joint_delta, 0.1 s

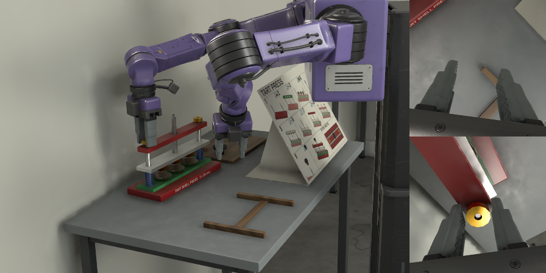R joints 75 7 97 64 41 106 161, 558 14 161, -1 0 -100, -67 75 1, 35. L joints 94 44 57 133 48 50 7, 332 40 134, 9 -41 -91, -98 -22 0, 50. Torso joints 831. Base. Camera 233 1738 723, 9 -95 -30, -100 -8 -4

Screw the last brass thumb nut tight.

R528499457497553472187500 L501501500501501500499500 B500500500
